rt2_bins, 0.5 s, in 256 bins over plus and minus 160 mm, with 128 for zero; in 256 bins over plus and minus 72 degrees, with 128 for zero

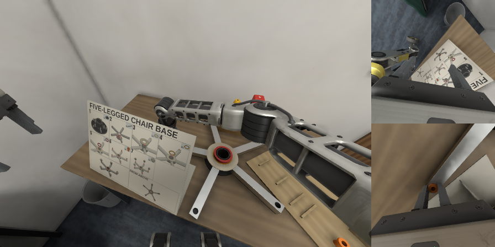R 457 69 48, 0 -1 -100, -83 -56 0, 23. L 269 360 304, 0 0 -100, 99 12 0, 84. Base. Head 0 46. Camera 120 0 528, 69 0 -72, 0 -100 0

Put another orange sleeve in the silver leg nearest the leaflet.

0 128 128 127 128 128 128 158 128 128 128 128 128 128 60 128 128 128 128 128
